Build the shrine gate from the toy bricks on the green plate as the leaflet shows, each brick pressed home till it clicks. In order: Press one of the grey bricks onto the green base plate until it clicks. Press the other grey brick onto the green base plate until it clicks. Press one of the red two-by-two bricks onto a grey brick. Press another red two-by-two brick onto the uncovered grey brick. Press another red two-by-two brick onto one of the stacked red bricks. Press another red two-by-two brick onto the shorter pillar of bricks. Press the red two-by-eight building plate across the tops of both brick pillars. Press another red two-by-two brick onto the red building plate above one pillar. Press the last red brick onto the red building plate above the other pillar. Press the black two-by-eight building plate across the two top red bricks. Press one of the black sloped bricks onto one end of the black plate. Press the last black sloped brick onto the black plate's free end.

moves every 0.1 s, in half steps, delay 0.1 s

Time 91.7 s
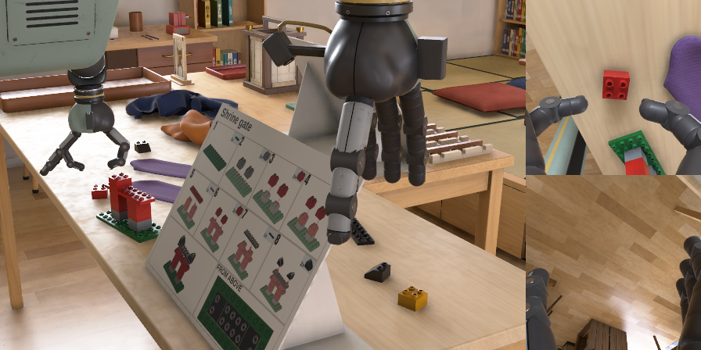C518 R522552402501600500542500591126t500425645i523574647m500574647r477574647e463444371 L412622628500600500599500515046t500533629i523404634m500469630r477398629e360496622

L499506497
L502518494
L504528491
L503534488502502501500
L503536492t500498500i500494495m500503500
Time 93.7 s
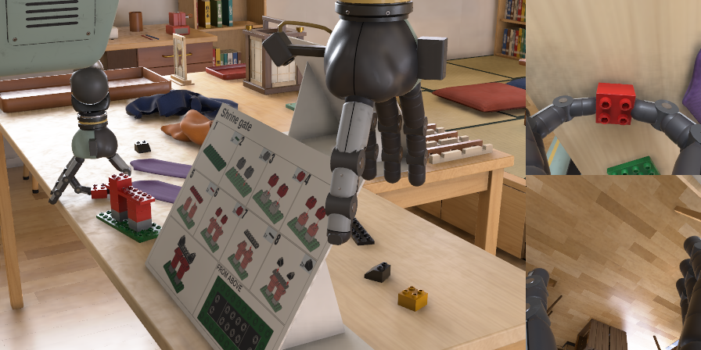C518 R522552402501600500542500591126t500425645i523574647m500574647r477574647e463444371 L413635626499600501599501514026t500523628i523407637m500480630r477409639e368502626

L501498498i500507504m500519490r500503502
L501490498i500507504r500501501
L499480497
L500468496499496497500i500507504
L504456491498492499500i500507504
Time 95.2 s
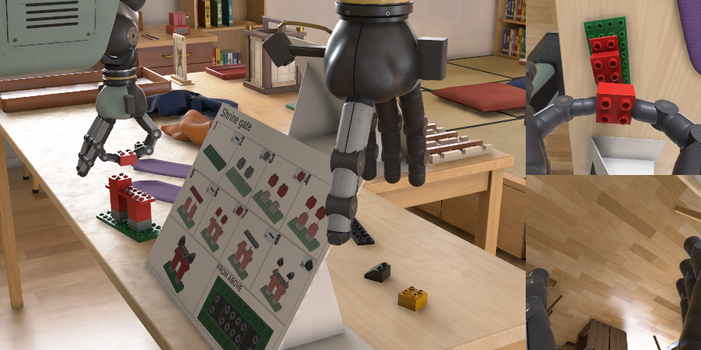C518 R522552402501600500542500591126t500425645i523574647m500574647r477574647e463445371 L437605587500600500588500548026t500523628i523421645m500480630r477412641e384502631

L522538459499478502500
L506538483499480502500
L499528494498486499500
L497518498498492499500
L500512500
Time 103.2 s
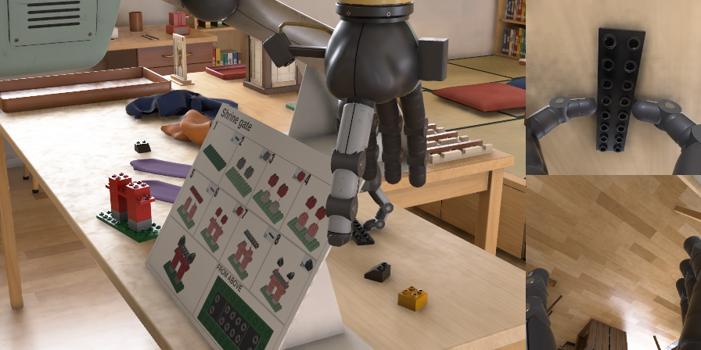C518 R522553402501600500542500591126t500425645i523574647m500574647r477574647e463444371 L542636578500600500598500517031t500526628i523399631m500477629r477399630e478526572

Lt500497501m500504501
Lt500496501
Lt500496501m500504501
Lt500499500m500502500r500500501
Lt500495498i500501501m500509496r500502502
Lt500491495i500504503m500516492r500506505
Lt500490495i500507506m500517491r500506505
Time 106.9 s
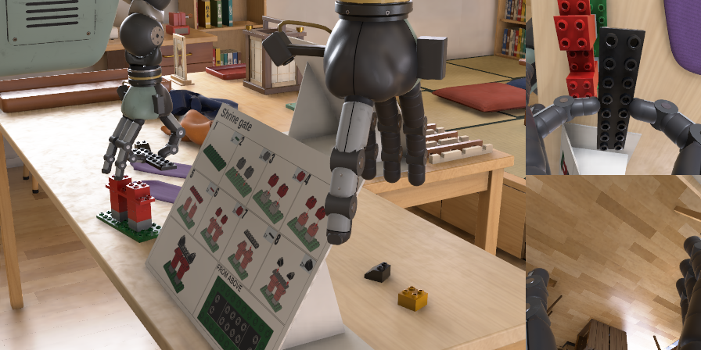C518 R522552402501600500542500591126t500425645i523574647m500574647r477574647e463444371 L446605588501600501582499558025t500523629i523419644m500480630r477422645e395504632

L480518501500492500500
L490514501500496500500
L497510501500498500500
L497508501
hold
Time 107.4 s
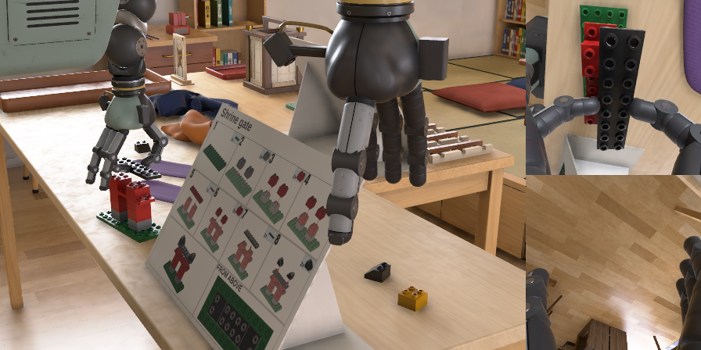C518 R522552402500600500542500591126t500425645i523574647m500574647r477574647e463444371 L440610589500600502578499563025t500523629i523419644m500480630r477422645e389506631

L498500499
hold
hold
L493500496501500498500
L491502492
L489502491502500497500
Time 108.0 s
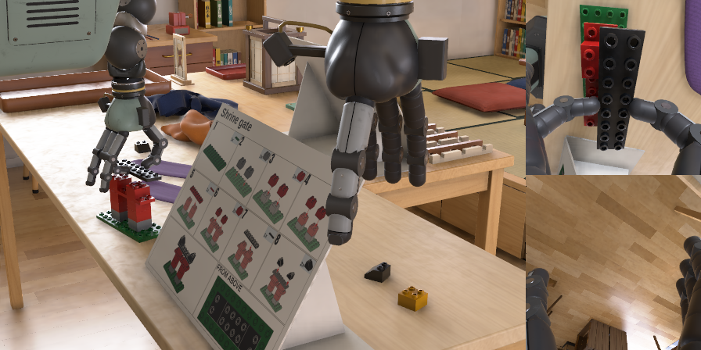C518 R522552402500600500542500591126t500425645i523574647m500574647r477574647e463444371 L439610589501600502578498563025t500523629i523419644m500480630r477422645e389506631

L490502494503500495500
L488504492503500495500
L489504491502500497500
L492504495504500498500
L493504496
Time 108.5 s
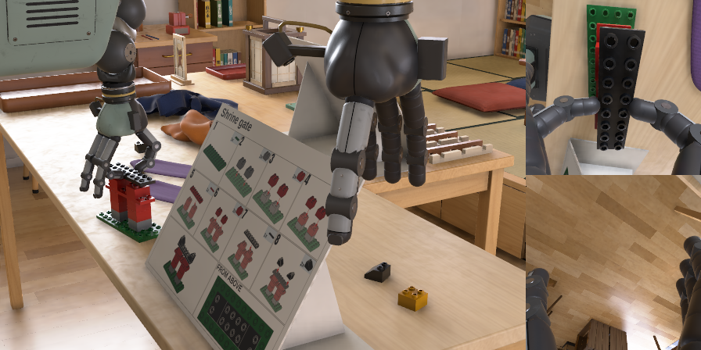C518 R522552402501600500542500591126t500425645i523574647m500574647r477574647e463444371 L437611586504600504578494563025t500523629i523419644m500480630r477422645e387507631

L495504497
Lt500488493i500501500m500516493
L498502499
L498504499
L497506501i500502501
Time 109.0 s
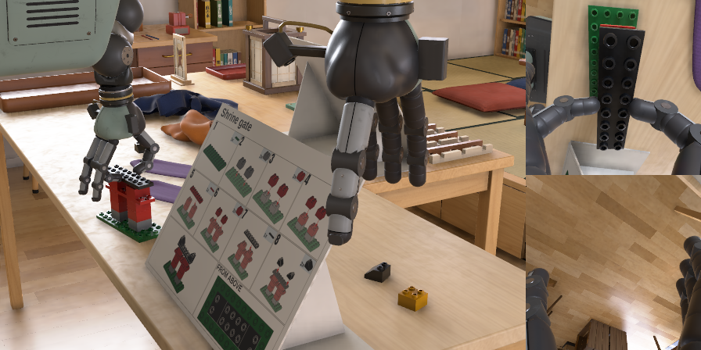C518 R522552402500600500542500591126t500425645i523574647m500574647r477574647e463444371 L436612586504600505578493563025t500523629i523420644m500480630r477422645e387507631

L497506501
L497506501
hold
hold
L497510501
L497514501
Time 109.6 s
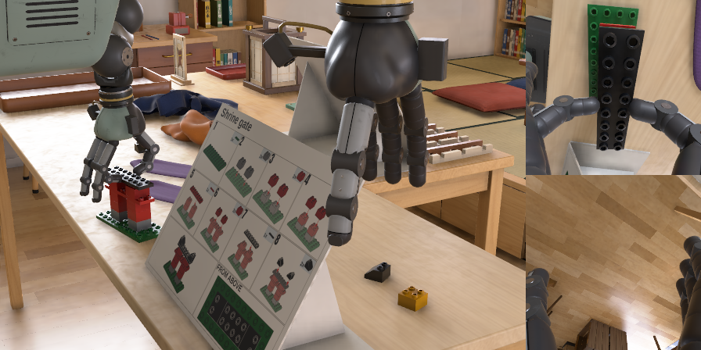C518 R522553402500600500542500591126t500425645i523574647m500574647r477574647e463444371 L436613586505600505578493563025t500523628i523422645m500480630r477422645e387508631

L497516501
L496514500
L496514500
L497516501t500489495m500514496
Lt500489496m500516494
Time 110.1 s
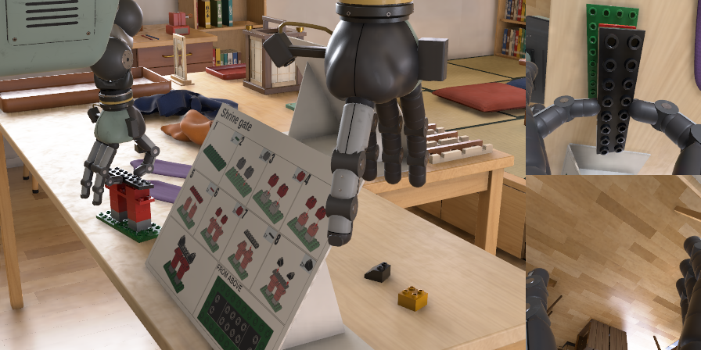C518 R522553402501600500542500591126t500425645i523574647m500574647r477574647e463444371 L436614586505600506578492563024t500523627i523422645m500481628r477422645e387508630

hold
hold
L496506500t500495499m500508498
L496498500t500499500m500501501
L497498501t500500499m500500501
Lt500501499m500499500
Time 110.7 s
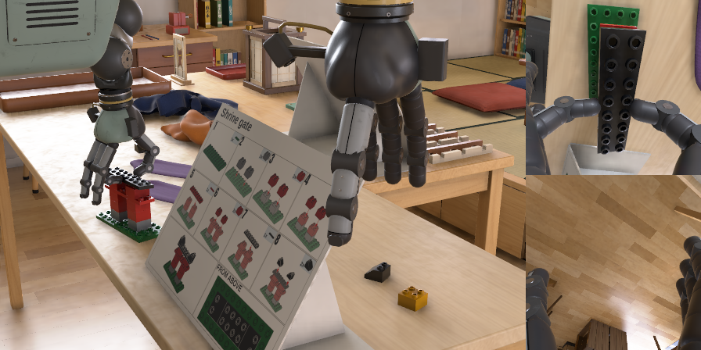C518 R522553402500600500542500591126t500425645i523574647m500574647r477574647e463444371 L436614586505600506578493563026t500524628i523422645m500481628r477422645e387508630

hold
L498498499t500501500m500499500
Lt500506501i500498499m500495500r500498499
Lt500509501i500487493m500489501r500488494
Lt500507502i500486492m500491502r500486492
Lt500504501i500486492r500486492
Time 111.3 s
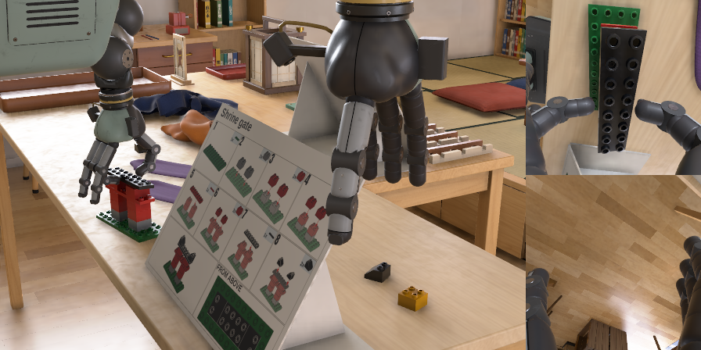C518 R522552402500600500542500591126t500425645i523574647m500574647r477574647e463444371 L436614586504600505578493563039t500530628i523416642m500474629r477416642e387508631

Lt500501501i500487491r500487491
L498498499i500489492m500499501r500489492
L497492501r500492494
L497484501497500501500i500496496
L500482500496500502500i500497497r500498498
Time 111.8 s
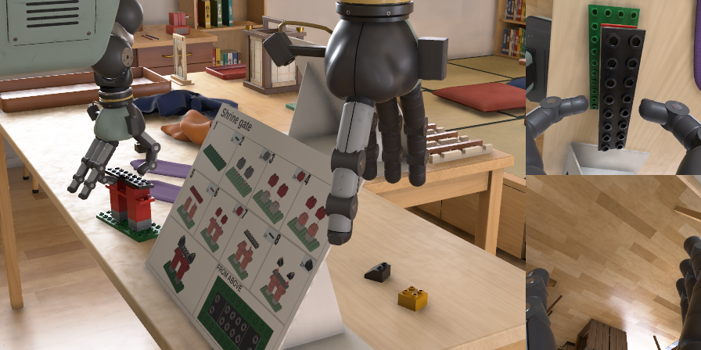C518 R522552402500600500542500591126t500425645i523574647m500574647r477574647e463444371 L436613586504600505578493563045t500532629i523400632m500470631r477398630e387508631

L502484497495500504500i500496497
L505490492495500504500i500497498
L508494488497500505500t500496500i500497497m500502500
L508498488498500503500t500493500m500505500
L506500490497500501500
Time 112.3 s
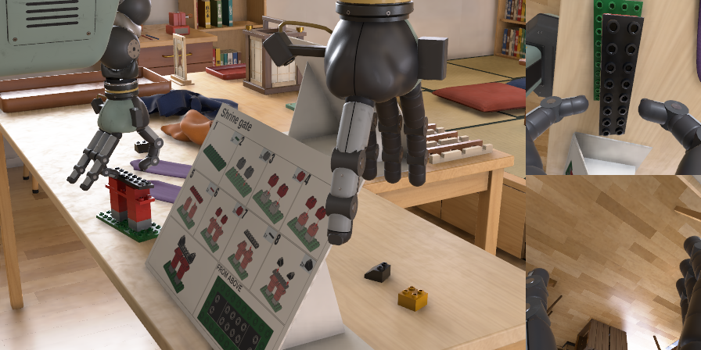C518 R522552402500600500542500591126t500425645i523574647m500574647r477574647e463444371 L438610584501600501578499563043t500531629i523399630m500471631r477400631e390507631

L502500494t500495500m500505500
Lt500497500m500505500
Lt500498500m500505500
Lt500498500m500505500
Lt500497500m500505500
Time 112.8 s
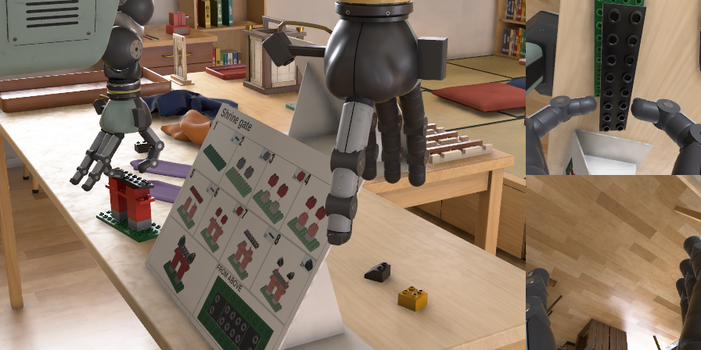C518 R522552402501600500542500591126t500425645i523574647m500574647r477574647e463444371 L438610583501600500578500563029t500525629i523400632m500478631r477400632e391507631

Lt500497500m500505500
L498500499t500496500m500505500
Lt500496499m500505500
Lt500496499m500505500
Lt500496499m500505500
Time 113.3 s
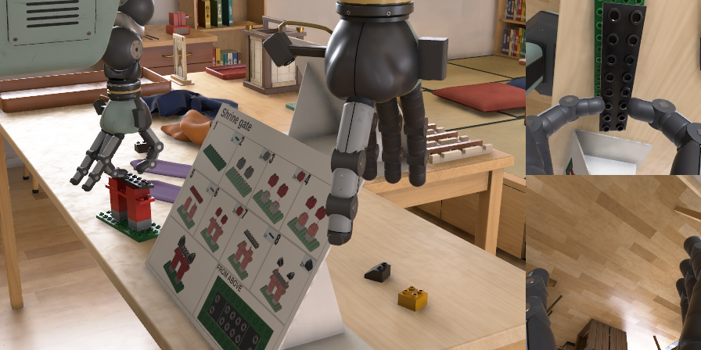C518 R522552402500600500542500591126t500425645i523574647m500574647r477574647e463444371 L439610583501600500578500563018t500521629i523400632m500485631r477400632e391507631

L500502500t500496500m500505500
Lt500496500m500505500
Lt500496500m500505500
Lt500495500m500505500
Lt500495500m500504500
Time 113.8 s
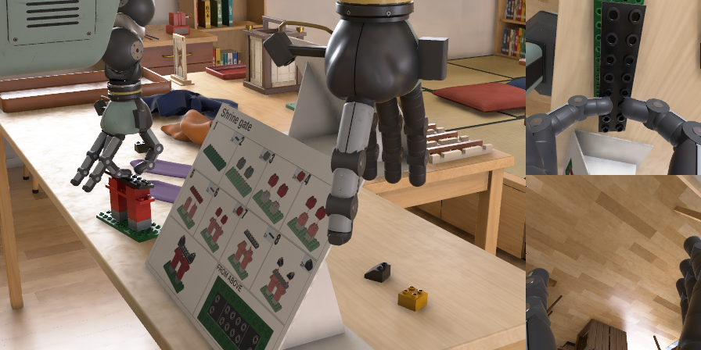C518 R522552402500600500542500591126t500425645i523574647m500574647r477574647e463444371 L439610583501600500578500563006t500516629i523400632m500492631r477400632e392508631

Lt500495500m500503500
Lt500495500
Lt500495500
L497500501t500495500
L497502501t500499499m500503499
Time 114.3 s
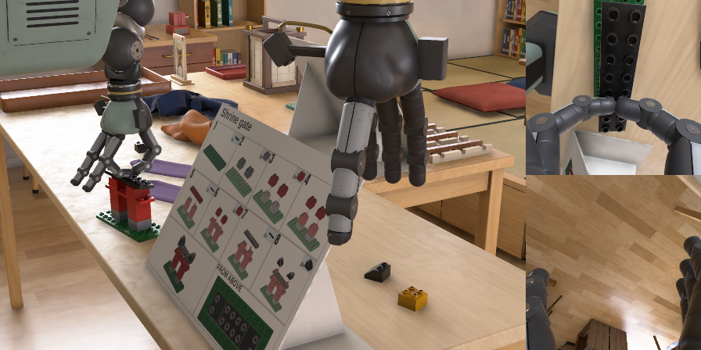C518 R522552402500600500542500591126t500425645i523574647m500574647r477574647e463444371 L439610583501600500578500563000t500510630i523400632m500495631r477400631e392508631

L498506499t500498498i500500499m500505498r500500499
L498508499i500501501r500502501
L498512499i500502501r500502502
L499514502i500501500m500503499r500501500
L499516502t500496498m500505498
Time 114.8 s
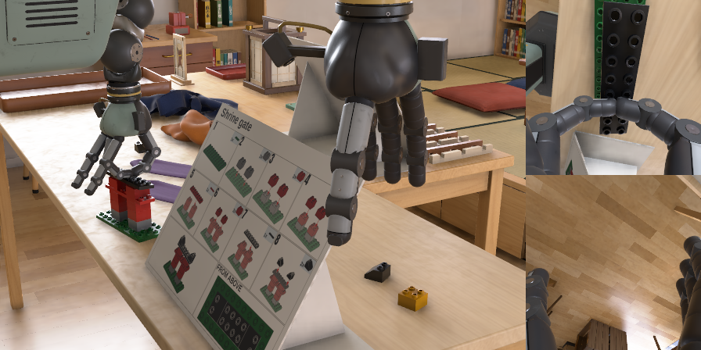C518 R522552402501600500542500591126t500425645i523574647m500574647r477574647e463444371 L438611583501600500578500563000t500510629i523403634m500496629r477405635e392508631

L499518502t500493496i500505504m500512494r500500499
L499520502t500490494i500506504m500517490r500501500
L497518501499500502500i500507504r500501501
L497516501t500491496i500507504m500516492r500501501
L497506501i500507504
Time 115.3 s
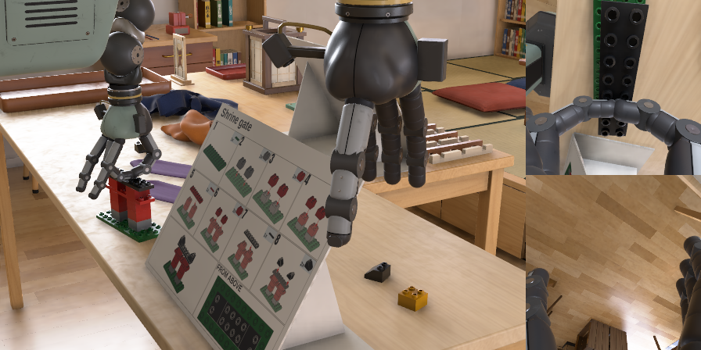C518 R522553401501600500542500591126t500425645i523574647m500574647r477574647e463444371 L439612583500600500578500563000t500508626i523411639m500496627r477410640e392509631

L497494501
L497492501t500499499i500499499m500506497r500497498
L497490501t500512502i500490494m500487501r500492494
L498488499t500521502i500487491m500476501
L498488499t500521501i500485490m500475502r500495496
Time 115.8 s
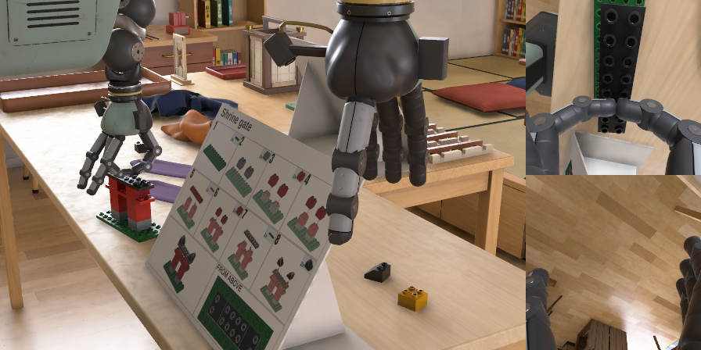C518 R522552402500600500542500591126t500425645i523574647m500574647r477574647e463444371 L439610583500600500578500563003t500513628i523410638m500492629r477406636e392508631

L498492499m500482501r500496496
Lt500509500r500495496
Lm500496500r500494495
hold
L500498500
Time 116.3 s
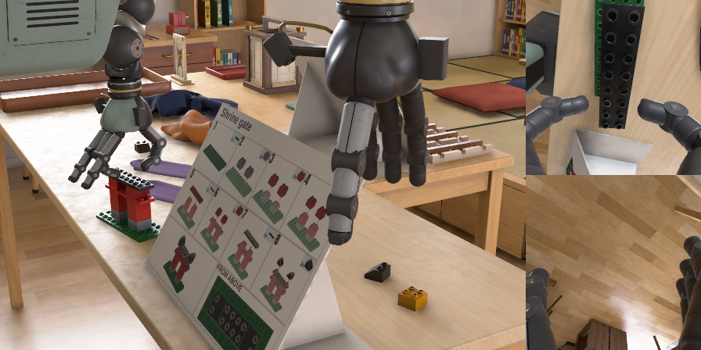C518 R522552402500600500542500591126t500425645i523574647m500574647r477574647e463444371 L439609583500600500578500563044t500532628i523397629m500470630r477398630e392507631

L509492504
L523488508
L538484510e536490504
L555482511
L586486507
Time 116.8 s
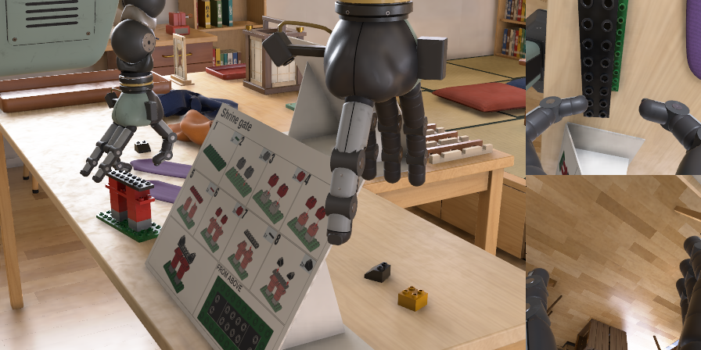C518 R522552402501600500542500591126t500425645i523574647m500574647r477574647e463444371 L445606585500600500578500563045t500533629i523397629m500470630r477397629e395506632

L610494499
L622508488
L617522478
L617526473501496498500e614518466
L618528471499494497500
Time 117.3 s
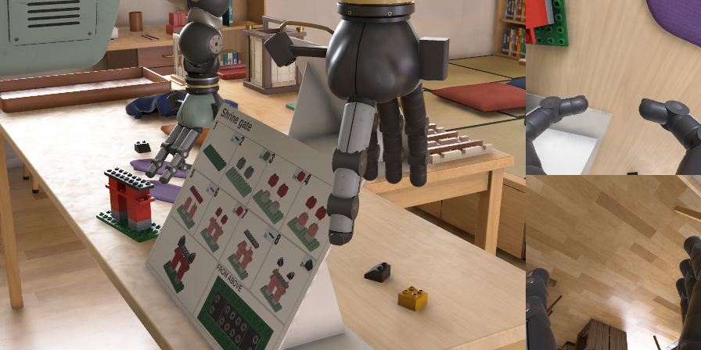C518 R522552402500600500542500591126t500425645i523574647m500574647r477574647e463444371 L476609583500600500577500563045t500533629i523397629m500470630r477397629e422509629

L613526468498490496500
L613526461498486496500
L604522446498484496500
L593516429498484496500
L584512414498484496500
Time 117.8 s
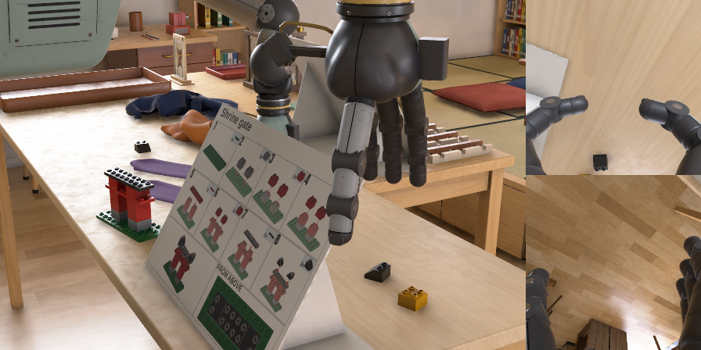C518 R522552402500600500542500591126t500425645i523574647m500574647r477574647e463444371 L507616572502600498569500572045t500533629i523397629m500470630r477397629e450515615

L577510402498484496500
L572510403498484496500
L573512404498486496500e569510404
L571514408499490497500
L568512416499494497500
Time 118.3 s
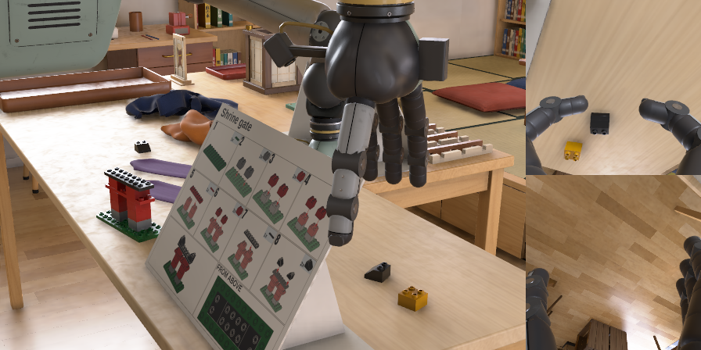C518 R522552402500600500542500591126t500425645i523574647m500574647r477574647e463444371 L530619546504600497558500581045t500533629i523397629m500470630r477397629e471521592

L550510433
L534506455
L520502472
L512500484
L504500493
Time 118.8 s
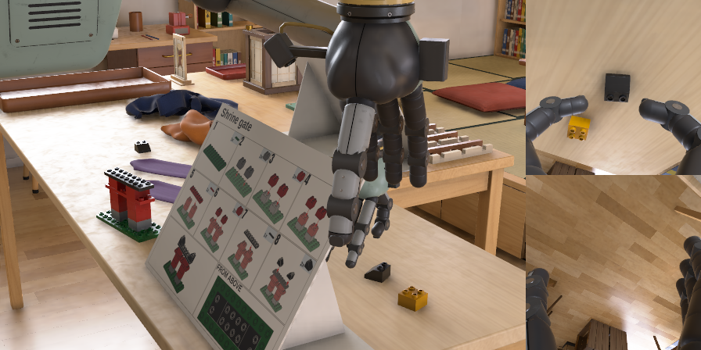C518 R522553402500600500542500591126t500425645i523574647m500574647r477574647e463444371 L542622532505600497557500582045t500533629i523397629m500470630r477397629e480522571

hold
hold
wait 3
L496498502
hold
hold
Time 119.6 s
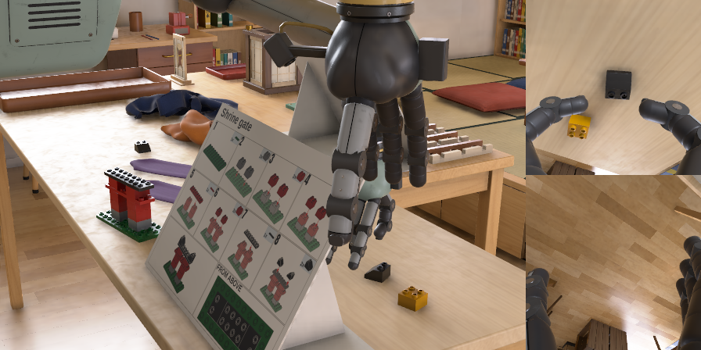C518 R522553402500600500542500591126t500425645i523574647m500574647r477574647e463444371 L542622531505600497557500582045t500533629i523397629m500470630r477397629e481522569

hold
L503510499
L509522497
L515532495
L515538495m500502500
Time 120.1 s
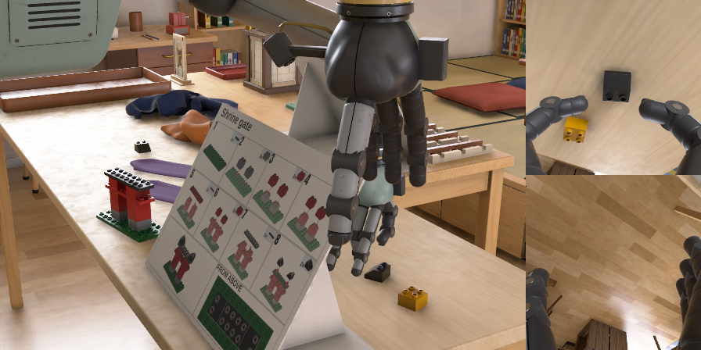C518 R522552402500600500542500591126t500425645i523574647m500574647r477574647e463444371 L544626531505600496557500582045t500533629i523397629m500470630r477397629e481523566

L509536497500500500500t500497500
L501532498t500499500i500501501m500504499r500501501
L499522502t500497500i500500499m500501500
L496516502i500500499
Lt500494498i500502502m500507498r500501501
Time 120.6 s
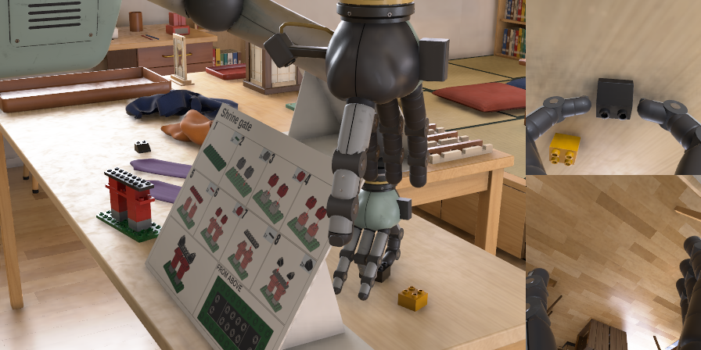C518 R522553402500600500542500591126t500425645i523574647m500574647r477574647e463444371 L546634530505600496557500582041t500531629i523398630m500472630r477398629e481527555

L497500501t500498500i500499499m500501501r500500499
Lt500498499i500500501m500503499
Lt500495499i500503503m500507498r500502502
Lt500498501i500499499m500502501r500497498
Lt500496501m500503502
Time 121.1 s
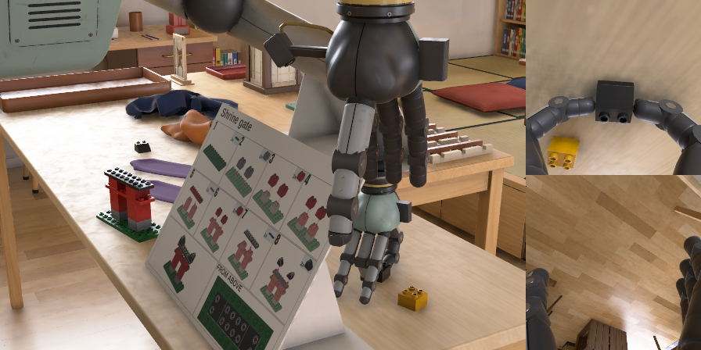C518 R522553402500600500542500591126t500425645i523574647m500574647r477574647e463444371 L546635530505600497557500582030t500526628i523399631m500478629r477401633e481528554

Lt500499500m500502500r500497497
Lt500495497i500501501m500511495r500501500
Lt500490495i500504503m500518490r500504503
Lt500489494i500507506m500518490r500506505
Lt500487495i500507505m500519491r500505504
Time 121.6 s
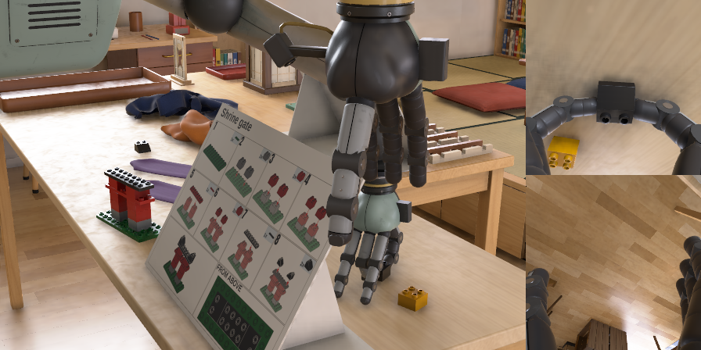C518 R522553402500600500542500591126t500425645i523574647m500574647r477574647e463444371 L546635530505600497557500582026t500524628i523402633m500480629r477405636e481528554

Li500506505r500503502
Li500507505r500503502
Lm500519490r500503502
L496498502i500507505r500504502
L495490504
L493482507m500520489r500504502
